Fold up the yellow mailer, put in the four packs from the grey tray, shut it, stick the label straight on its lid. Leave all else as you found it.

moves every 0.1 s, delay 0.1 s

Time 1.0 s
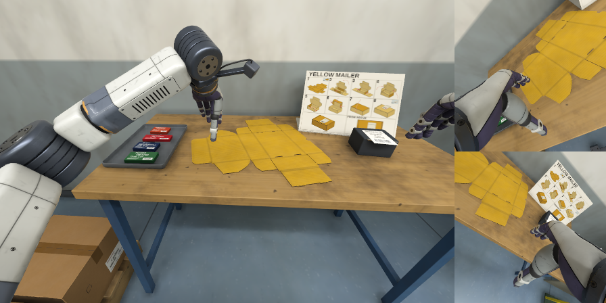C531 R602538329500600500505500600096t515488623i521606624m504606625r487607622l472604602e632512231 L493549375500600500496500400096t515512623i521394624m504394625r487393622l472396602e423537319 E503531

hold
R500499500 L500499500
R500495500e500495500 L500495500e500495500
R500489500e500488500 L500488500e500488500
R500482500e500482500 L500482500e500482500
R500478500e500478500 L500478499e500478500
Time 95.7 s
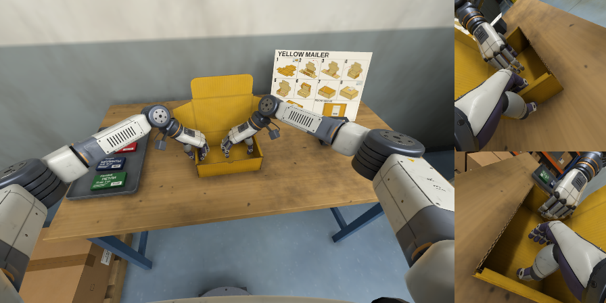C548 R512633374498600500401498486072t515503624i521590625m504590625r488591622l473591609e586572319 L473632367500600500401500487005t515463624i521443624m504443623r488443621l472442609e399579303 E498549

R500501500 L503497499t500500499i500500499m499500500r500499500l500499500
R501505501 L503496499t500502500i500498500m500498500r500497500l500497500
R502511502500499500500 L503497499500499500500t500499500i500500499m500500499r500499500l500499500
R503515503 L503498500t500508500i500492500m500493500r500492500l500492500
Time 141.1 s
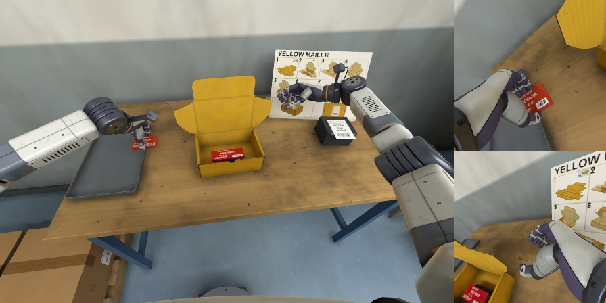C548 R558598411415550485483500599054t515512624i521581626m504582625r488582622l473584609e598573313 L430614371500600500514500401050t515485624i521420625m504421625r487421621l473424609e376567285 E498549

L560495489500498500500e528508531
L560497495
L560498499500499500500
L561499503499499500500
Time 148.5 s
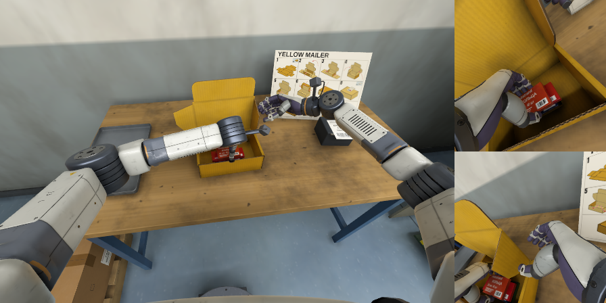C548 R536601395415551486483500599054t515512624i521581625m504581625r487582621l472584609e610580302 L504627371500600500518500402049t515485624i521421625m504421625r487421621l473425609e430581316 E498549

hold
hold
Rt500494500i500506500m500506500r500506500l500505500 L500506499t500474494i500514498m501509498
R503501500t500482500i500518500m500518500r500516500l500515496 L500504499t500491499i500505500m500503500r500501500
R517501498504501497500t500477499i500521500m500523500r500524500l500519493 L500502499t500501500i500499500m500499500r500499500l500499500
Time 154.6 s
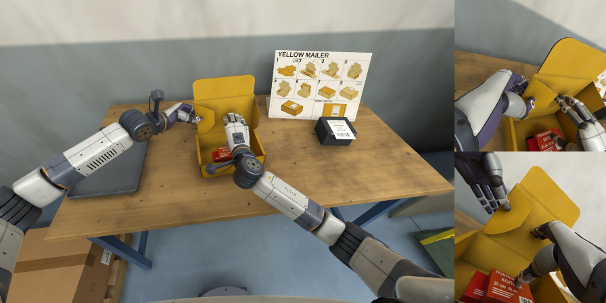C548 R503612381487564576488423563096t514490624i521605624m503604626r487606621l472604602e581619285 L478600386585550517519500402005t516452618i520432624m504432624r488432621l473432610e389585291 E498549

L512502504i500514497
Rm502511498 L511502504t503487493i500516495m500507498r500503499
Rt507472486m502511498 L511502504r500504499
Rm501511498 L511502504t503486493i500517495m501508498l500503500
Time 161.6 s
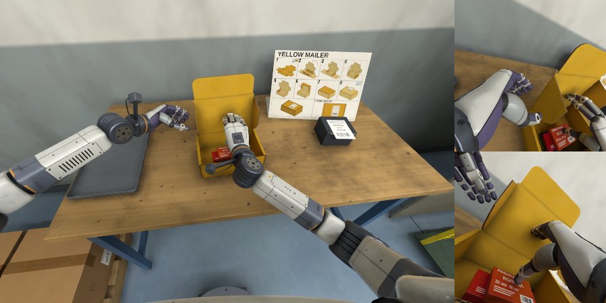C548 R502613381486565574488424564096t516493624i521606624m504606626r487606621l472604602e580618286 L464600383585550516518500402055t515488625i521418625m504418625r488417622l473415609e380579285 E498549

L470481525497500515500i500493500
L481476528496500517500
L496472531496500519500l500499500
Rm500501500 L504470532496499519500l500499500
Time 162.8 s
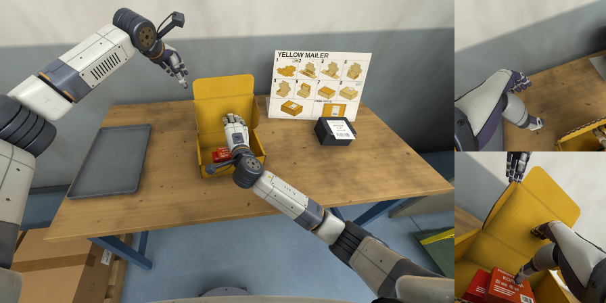C548 R502614381486565574488424564096t516493623i521606624m504606625r487606621l472604602e581618286 L466573410534594506519499402076t515499625i521408625m504408625r488407622l474409609e409548316 E498549

Rm501500501 L545497508497500519500
L545498509497500519500
L548499509497500515500e572481507
L549501507498500509500e566486501
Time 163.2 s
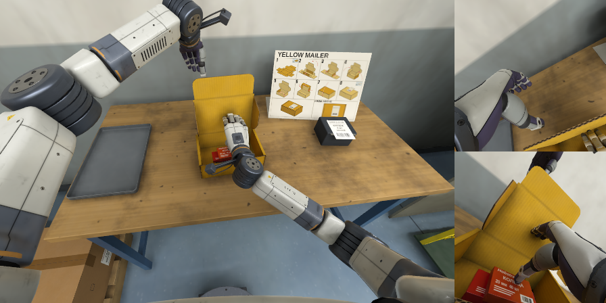C548 R502614381486565574488424564096t516493623i521606624m504606625r487606621l472604602e581618286 L482570412509600502519500402076t515499625i521408625m504408625r488407622l474409609e433540323 E498549

L536498494499500504500
L519496479
L506500468
Rt501491497 L505509466499500499500
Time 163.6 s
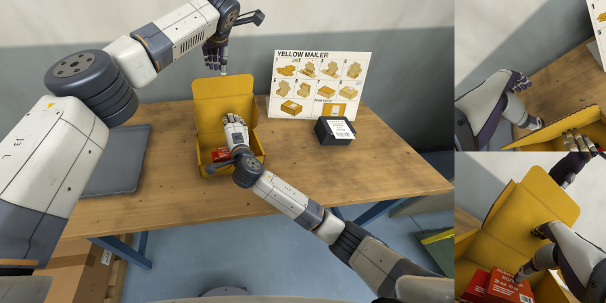C548 R502613381486565574488424564096t517493624i521606624m505606626r487606621l472604602e580618286 L496568409500600500519500402076t515499625i521408625m504408625r488407622l474409609e447536323 E498549

Rm500501500 L506521471496500499500t500501499
Rm500502499 L506531478492500499500t500504499
Ri501502500m500503499 L504540487490500498500t500507499
Rm500504499 L503543494490500498500t500512499e501517502
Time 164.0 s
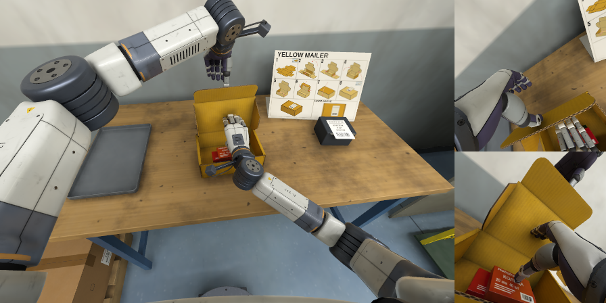C548 R502613381486564576488423562094t516495624i520604625m504604626r487606621l472604602e580619285 L498573397501600497520497402067t515490625i521408625m504408625r488407622l474409609e438539324 E498549

Ri502503499 L501535499493500499500t500513499
Ri502504499m500505500 Lt500511499
Ri502505498 L500509503t500507499
Lt500503500
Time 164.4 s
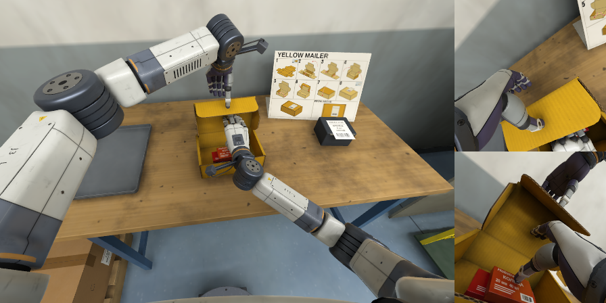C548 R502614381486564576488423563096t516494624i521604625m504605625r487606621l472604602e580619285 L499584394503599487520487403079t515502624i521408625m504408625r488407622l474409609e438544324 E498549

Rm500504499
Rm500504499 Lt500500501
Lt500499500
Rt502490496 Lt500498500
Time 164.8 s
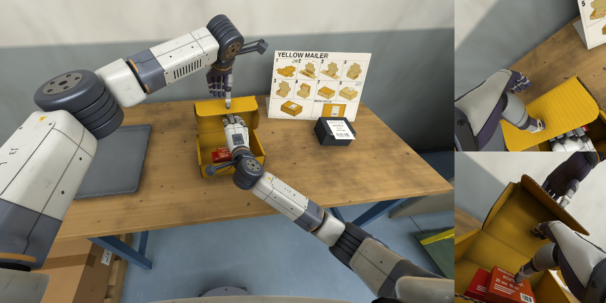C548 R502614381486565575488424563096t516494624i522607624m504606625r487606621l472604602e580619285 L499584394503599487520487403081t515503624i521408625m504408625r488407622l474409609e438544324 E498549

Ri500501500m500504500 Lt500498500
Lt500498501
Rt502489496i499500499 Lt500498501
Ri499499500
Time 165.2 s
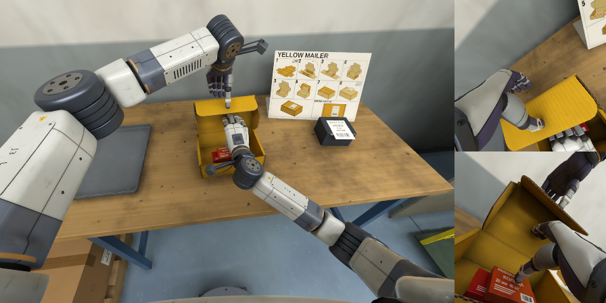C548 R502614381486565575488424564096t516494624i522608624m504606625r487606621l472604602e580619285 L499584394503599487520487403077t515500624i521408625m504408625r488407622l474409609e438544324 E498549

L500505503t500496500i500503500m500503500r500503500l499499500
Ri500499501 L500505501499500500500t500493500i500504500
Ri500499501 L500506500t501482500i500509500m500505500r500505500l499501501
L500506499499500500500t502470498i500516500m500509500
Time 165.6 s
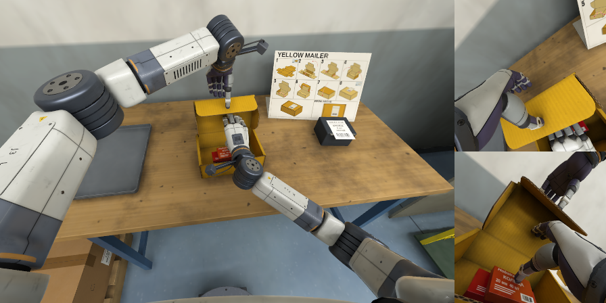C548 R502614381486565575488424564096t516494624i521607624m504607625r487606621l472604602e580619285 L500584393503599487520487403072t515497625i521410625m504410625r488409622l473409609e438544324 E498549

L501505499499500500500t502468495i500518499m500511499r500505500l500504501
Rm500499500 L501505499t502477495m500510499
R502512503t500495499m500497500r500498500l500498501 L501505498499501499500t499515501i500495500m500501501r500505500l499503500
R503505499t500493499i500498501m500494500 L501505498t499524502i500492500
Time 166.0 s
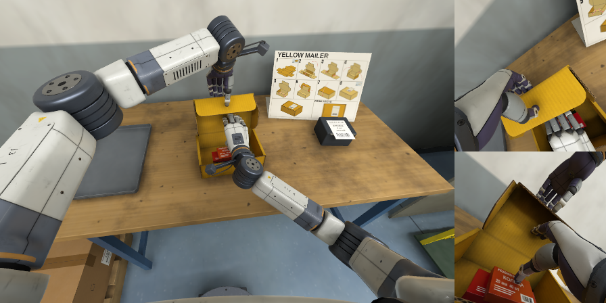C548 R502614381486565575488424564096t516494623i521606624m504610625r487606621l472604602e580619285 L500584391503599486520485403032t516470622i521425625m504421624r488414622l473412609e438544324 E498549

R504498495t500497500i500495501m500493500r500495500l500497502 L501504498498500500500i500494500m500500501r500505500l499503500
R505496491t499497500 L501504498t500514500i501500500l500503500
R505498486t499502501i500497501m500498501r500495500l500496502 L502503496498500500500t500499500i500505500m500505500r500505500l501505500
R505500482t499517503i500492502m500496501e509503491 L501502495i500505500l501504500
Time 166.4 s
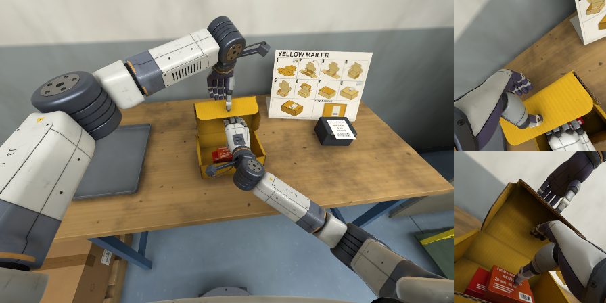C548 R503613378487565575488424564095t516492624i521601625m504602625r487602621l472602604e582619283 L501585389503599484520484403059t515494624i521419625m504420626r488419622l472416609e437544323 E498549

R504500481t500525503i500488503m500494501r500496500l500497502 L501502495t501497500i499500500m500501500l500504500
R504498482t500500499i500497500m500496500r500496500l500500501 Lt501488499i500505499m500503499l500502500
R504497483t500492497i500502498m500496499r500495500l500499500 Lt502475497i500512498m500507498
R504491480t500488497m500496499r500496500l500497501 L500502501t503462492i500519496m500510497
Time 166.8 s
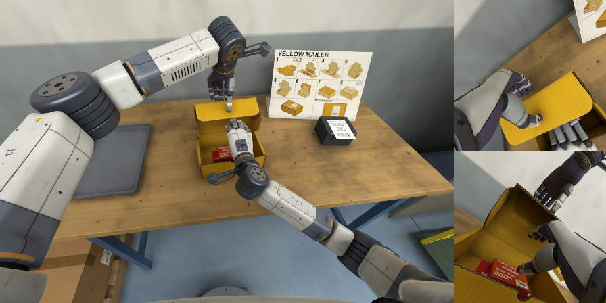C548 R505612371486565575488424564069t515510627i521592628m504597626r487597621l472598606e585620279 L501585387503598483520483403053t515491624i521423625m504424625r488423622l472421609e436544323 E498549

R507487476t500498499i500500499r500497500l500497502 Lm500507498
R515487468i500499500m500499500e520498484 Lt500509501i500492501m500494501
R527491464t500510501i500495501m500497501e532495477 Lt499519504i500489502m499491503
R541495474t500501500i500497500m500499500e543487475 Lt499523504i500487502
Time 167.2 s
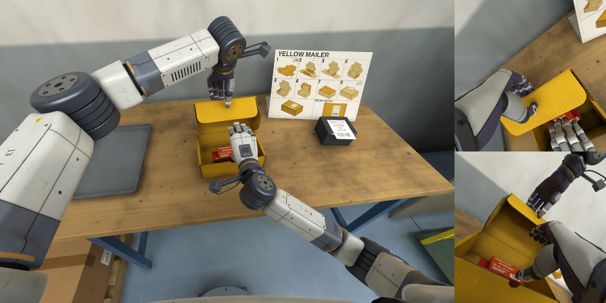C548 R508608361486565575488424564079t515500625i521595626m504593625r488593621l472595607e589620275 L501585387503598483519482403020t516466621i521432624m504430623r488423622l472421609e437544323 E498549

R550497490t500505500m500498500e549479478 L501504498t499516502i500496501m500498501
R555499504t500496499m500501500e551471482 L502513489501500500500i500501500
R555500511e548468484 L504523479503500500500t499505499i500501499m500499499r500499500l500499500
R555500513e545465484 L505527472505500501500t500500499
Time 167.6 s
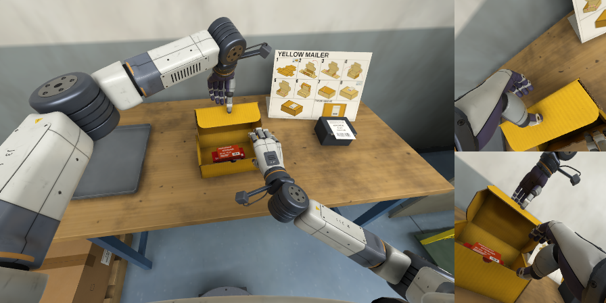C548 R525606355486565575488424564072t515505625i521592626m504592625r488593621l472594607e607613266 L501586386503599483519483403055t515492625i521422626m504423626r488423622l472421609e435545323 E498549

R555500514t500499500e540463483 L505526473505500501500t500503500i500501500m500501500r500501500l500501500
R556500514e537462482 L504525477504500501500t501493501i500505500m500504500r500507500l500507500
R555500514e532463482 L503523483504500501500t501491501
R555500513e527464482 L502521485509500503500
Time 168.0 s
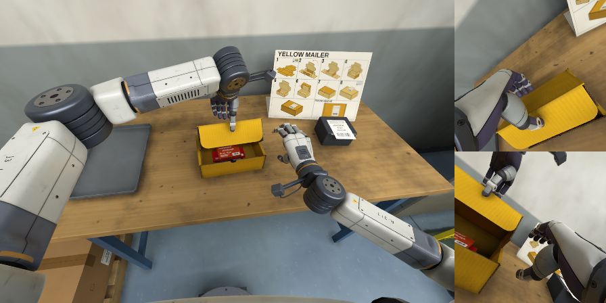C548 R547606360486565575488424564076t515501624i521592626m504593625r488593621l472594607e624598259 L504594375503599489520489403061t515500624i521423625m504424625r488424622l473422609e430550323 E498549

R551500512e522467484 L502520486515500504500i500501500l500501500
R534500509e513479490 L502519486518500504500
L502520486520500504500t500490500i500501500m500502500r500501500l500501500
L502520487520500504500i500492500m500493500r500489500l500490500e503508500
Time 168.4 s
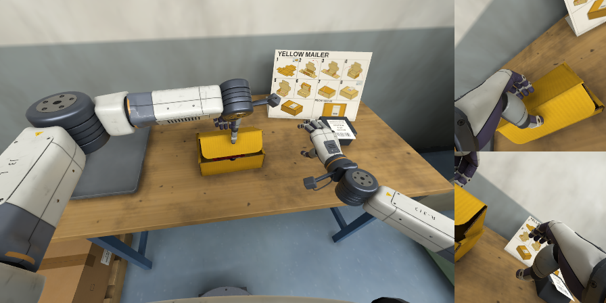C548 R567605365486565575488424564076t515501624i521592626m504593625r488593621l472594607e633586253 L504601369498600506519506402052t515494625i521427625m504426625r488429622l473427609e428553322 E498549

L502520488519500504500t500493499e508507501
L502512493513500502500e507504501
L501506498t500495499r500497500e503504500
Lt500496500l500499500
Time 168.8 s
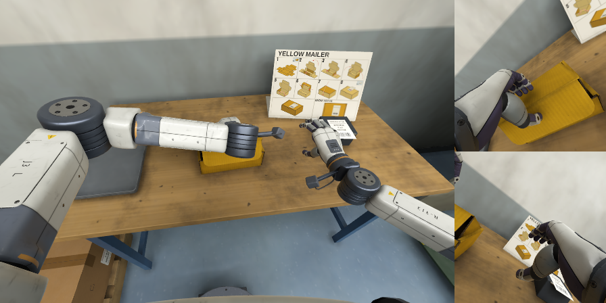C548 R567605365486565575488424564076t515501624i521592626m504593625r488593621l472594607e633585253 L505607365494596529519530406053t515488624i521420625m504420625r488419622l473417609e430555322 E498549

hold
hold
R493502509495495498500t500488499i500512499m500512500r500509500l500509496 L500498501t500499500i500498500m500497500r500498500l500498500
R486503518489489496500t500486499i500514499m500514500r500514500l500510495 L500495500t501502500i500495500m500495500r500496500
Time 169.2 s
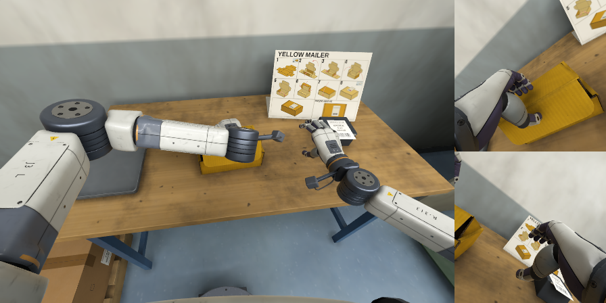C548 R567605365486565575488424564076t515501624i521592626m504593625r488593621l472594607e633586253 L505608365494595530519531407053t515488624i521419625m504419625r488418622l473416609e430556322 E498549

R481503525486486495500 L500492500i500496500l500498500
R481503524486486495500 L500492500t501505501i500496500m500496500r500496500l500496500
R481503523486486495500 L504489500t501505501i500497500m500497500r500497500l501498500
R482502523486486495500 L508487500500501500500t500507500i500496500m500496500r500496500l501498500
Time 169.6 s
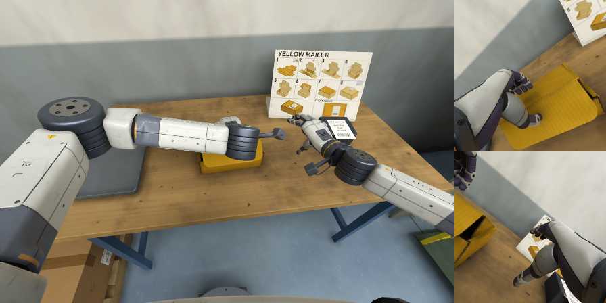C548 R560608372480577561473436572096t515488623i521604625m504606626r487607622l472604602e634579265 L505605364494595530519531407061t515490624i521415625m504414625r488414622l472413609e430555322 E498549

R481502523486486495500e491473542 L512485501t500506500i500496500r500496500l500496499
R480502523487486496500e488472541 L514485502t500507500i500495500m500495500r500495500l499494498
R481502522487486496500 L514485502t501506500
R482502522487487496500 L514485502
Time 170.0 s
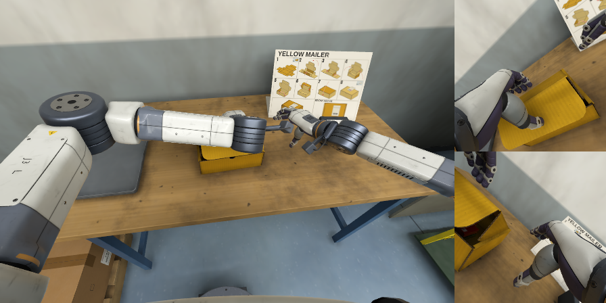C548 R552609380476588541455452576096t515488623i521604625m504606626r487607621l472604602e630568282 L509599365494595530518530406073t515498625i521410625m504410625r488409622l473409608e434552323 E498549

R483502523487488495500e477483537 L509490501
R480503523487487495500 L505495500
R479503523486486495500 Lt500499500
R478503523486485495500 Lt500498500
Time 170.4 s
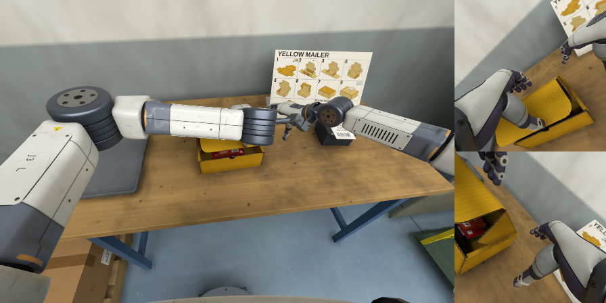C548 R546611389476595521440469574096t515488623i521604625m504606626r487607621l472604602e621560297 L513595365494595530518531406079t515502625i521408625m504407625r488407622l472406607e437551323 E498549

R477503522487485496500 Lt500497500
R476505520487486496500
R475506518487486495500 Lt499497500
R474507515487487495500
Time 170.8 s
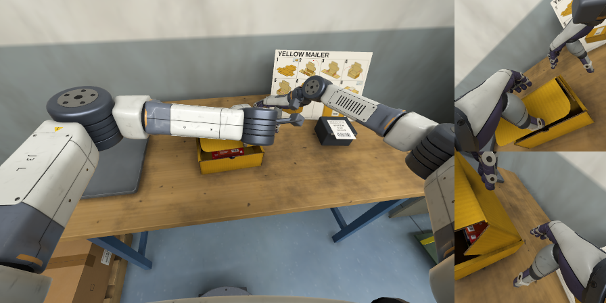C548 R537612397480598498424486564096t515488623i521604625m504606626r487607621l472604602e604562312 L513595365494595530518530406077t515500624i521408625m504407625r488407622l472406607e437551323 E498549

R472514504490490496500
R472524493493493497500 Lt500498500
R480530487
R489528489499499499500e497510500
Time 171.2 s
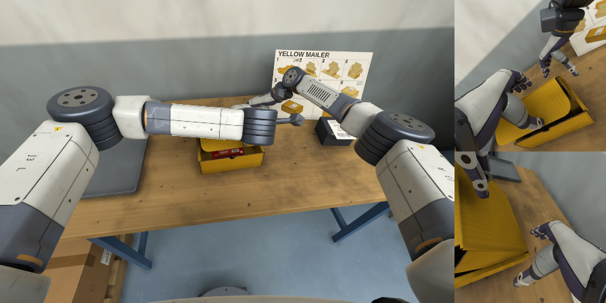C548 R526618398487597481415499553096t515488623i521604625m504606626r487607621l472604602e584564322 L514595365494595530518530406076t515499624i521408625m504407625r488407622l472406607e438551323 E498549

R497519494
R499508498
hold
hold
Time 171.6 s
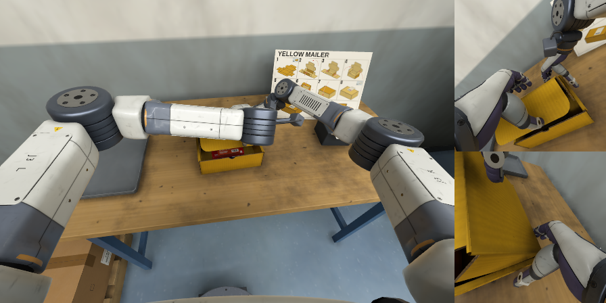C548 R523625395488597480414500552096t515488623i521604625m504606626r487607621l472604602e583566321 L513595365494595530518530406075t515498624i521408625m504407625r488407622l472406607e437551323 E498549

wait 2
Lt499500500
R500499500 L500499499t500501500
hold
L500499499
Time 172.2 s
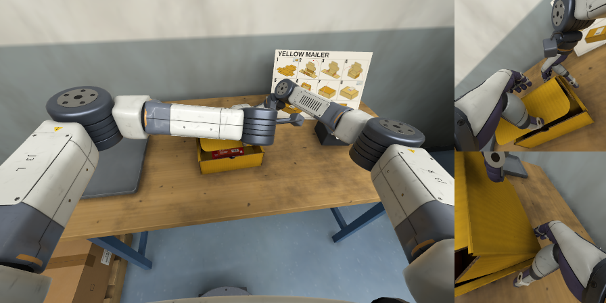C548 R523625395488597480414500552096t515488623i521604625m504606626r487607621l472604602e584567321 L513595365494595530518530406076t515498624i521408625m504407625r488407622l472406607e437551323 E498549

hold
hold
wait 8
L500503501497500500500t500497500i500502500m500501500r500503500l500502501
L500506502494500499500t501489501i500506501m500503500r500505500l500505502e499500500
